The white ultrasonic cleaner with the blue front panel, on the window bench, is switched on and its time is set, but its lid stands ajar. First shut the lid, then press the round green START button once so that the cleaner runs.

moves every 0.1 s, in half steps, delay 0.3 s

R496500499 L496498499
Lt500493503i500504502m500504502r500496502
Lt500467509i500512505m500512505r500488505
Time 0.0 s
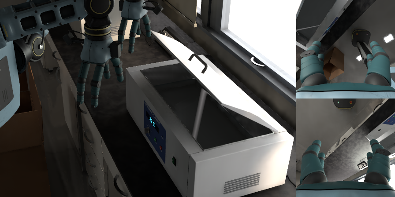C531 R471638495500600500541500591112t519434631i519566631m481566631r481434631e400602471 L489651591500600500460500409112t519566631i519434631m481434631r481566631e424607631

Lt500440506i500540509m500540509r500460509
Lt500421492i500547507m500547507r500453507
Lt500428476i500543503m500543503r500457503
Lt500457480i500527499m500527499r500473499
Lt500482489i500509500m500505500r500495500
Lt499486490i500516499m500501500r500499500
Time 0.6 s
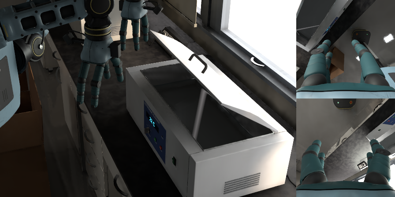C531 R471639495500600500541500591112t519434631i519566631m481566631r481434631e400602471 L489651592500600500460500409051t519523640i519455638m481455638r481545638e424607631

Lt495496496i500522492m500502495r500498495
Lt488509500i500518482m500503483r500497483
Lt485517502i500514469m500505470r500495470
Lt488516501i500510470m500499471r500501471
Li500504480m500497480r500503480
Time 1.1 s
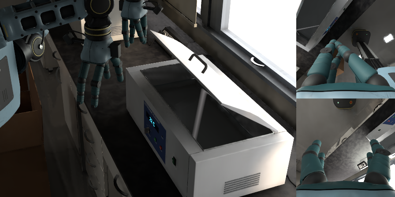C531 R471639495500600500541500591112t519434631i519566631m481566631r481434631e400602471 L489651592500600500460500409000t518481629i519470641m481485640r481515640e424607631

Lt497505500i500501489
Lt499501500i500500495m500498496r500502496
Lt499501500
R497504498 L497504498t499500500i500500498
R497514498e502518501 L497516498t499499500e503516500
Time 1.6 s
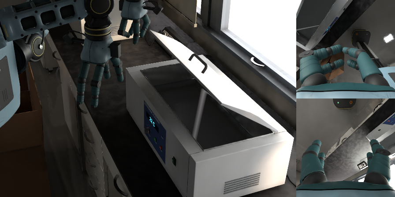C531 R471639495500600500541500591112t519434631i519566631m481566631r481434631e400602471 L489651592500600500460500409000t502500631i519486610m481489608r481511608e424607631

R495532497e502534501 L497532498e503532500
R494550498e501548498 L497550498t499499501i500501499e503548500
R496562499e501554496 L497560498e502556501
R496560499e501556498 L496560499e502556501
R497558498e503556500 L497556500e502556501
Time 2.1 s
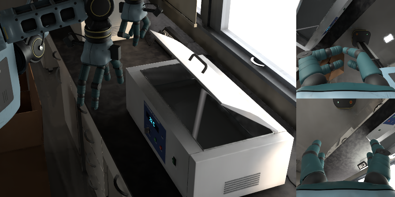C531 R471641495500600500541500591112t519434631i519566631m481566631r481434631e400603471 L489653591500600500460500409000t502500632i519486606m481488606r481512606e424609631

R496552499e503556502 L497550500e501554498
R496552499e503556502 L496550499e501554498
R496550499e503556502 L497550498e501552498
R497550498e503556502 L497550498e501552498
R497544498e504556505 L497544498e502550497
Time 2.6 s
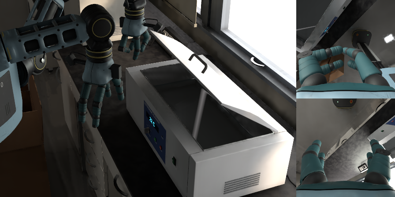C531 R471652495500600500541500591112t519434631i519566631m481566631r481434631e400614470 L489664591500600500460500409000t501499633i519487606m481488606r481512606e424621632

R497530498e504546508 L496528499e501540496
Re503530507
hold
L496500499
hold
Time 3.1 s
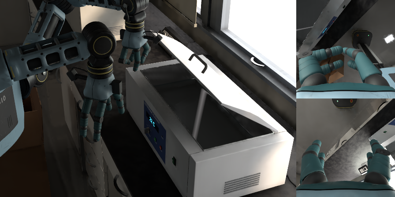C531 R471663495500600500541500591112t519434631i519566631m481566631r481434631e400625471 L489675591500600500460500409000t501499633i519487606m481488606r481512606e424631631

hold
L498500499
L507502500501496498500
R496500499 L519504504500492497500
L542506510499484494500
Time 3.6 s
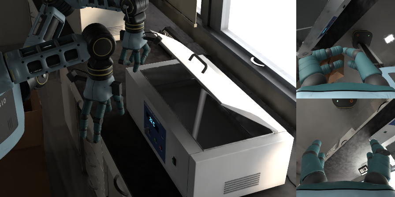C531 R471663495500600500541500591112t519434631i519566631m481566631r481434631e400627471 L489676592500600500460500409000t501499633i519487606m481488606r481512606e424632631

L567508516500474490500
L591510524501466488500
L611512528500460486500
L619514529502456484500e570510461
L623514531500454483500e575516458
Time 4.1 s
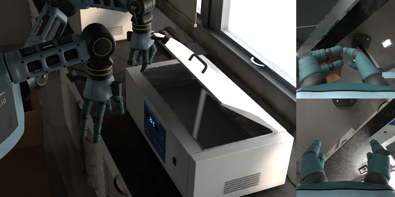C531 R471663495500600500541500591112t519434631i519566631m481566631r481434631e400627471 L497677593503600500469501405000t501499633i519487606m481488606r481512606e427632629

L624514533501454481500e575520450
L624514533501454481500e580528444
L623518531501454481500e585538440
L618526531501454481500e585548436
L606536527500456483500
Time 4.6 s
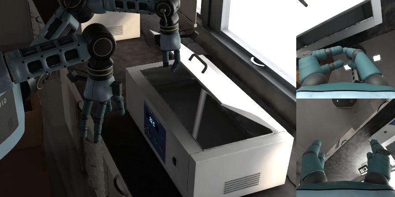C531 R471663495500600500541500591112t519434631i519566631m481566631r481434631e400626471 L522680600511599502500502400000t501499633i519487606m481488606r481512606e441633620

L589544524502462484500
L563540518502472487500
L538532512503482490500
L518518506
hold
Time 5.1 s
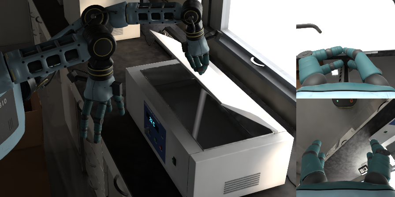C531 R471663495500600500541500591112t519434631i519566631m481566631r481434631e400627471 L544686605519598506528501404000t501499633i519487606m481488606r481512606e457642607

hold
hold
hold
hold
hold
L491496499
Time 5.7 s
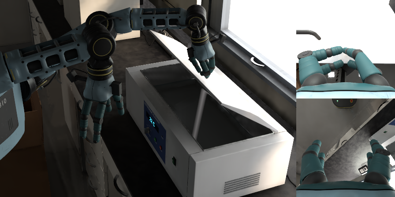C531 R471663495500600500541500591112t519434631i519566631m481566631r481434631e400626471 L550690607523597509536500407000t501499633i519487606m481488606r481512606e461646604

hold
hold
hold
hold
L491504496
L486512495
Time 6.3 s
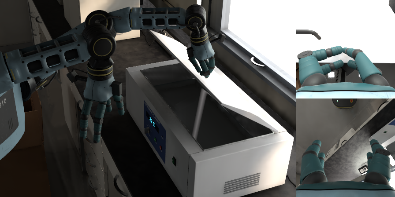C531 R471663495500600500541500591112t519434631i519566631m481566631r481434631e400627471 L549690607523597509536500407000t501499633i519487606m481488606r481512606e460646605

L477524494501500498500
L470538491501500496500
L459556485502500494500
L453572483502500494500
L450584481503500492500t500500499
L452590481501500491500
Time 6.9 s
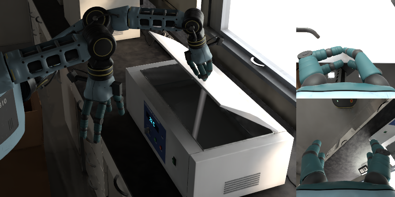C531 R471663495499600500541500591112t519434631i519566631m481566631r481434631e400627471 L547693606524597510536501407000t501499633i519487606m481488606r481512606e457643609

L456594483501500491500t500502500
L460594484501500491500t500502500
L468588487503500492500
L475576490502500494500t500501500
L483560493502500494500t500499500
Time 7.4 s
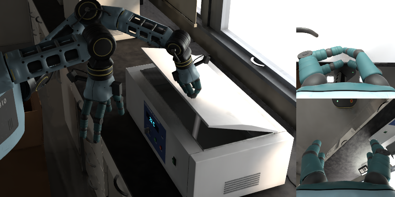C531 R471663495499600500541500591112t519434631i519566631m481566631r481434631e400627471 L538710603530595512536500407000t501499632i519487606m481488606r481512606e450641618

L488542496t499501501
L492526497
L494516498t500501500
L494512498501502498500
L496510499
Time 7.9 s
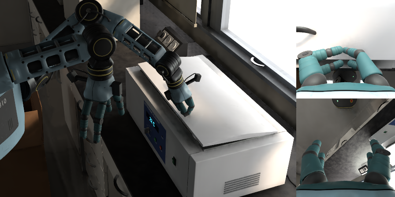C531 R471663495499600500541500591112t519434631i519566631m481566631r481434631e400627471 L534726601534593513536500407000t501500632i519487606m481488606r481512606e450641618

L496510499t500499500
L497508498
Lt499498500
L497504500t499500500
hold
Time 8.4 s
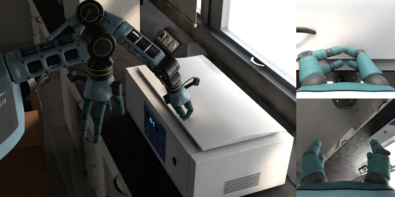C531 R471663495500600500541500591112t519434631i519566631m481566631r481434631e400627471 L534729601535593514536500407000t502500632i519487606m481488606r481512606e451642618

hold
L491496499t499502501
L482486497504500498500e490490503
L459472495509500494500e474480516
L436462493513502492500t500501500e455478532
L404466493517502490500t500500499e439474540
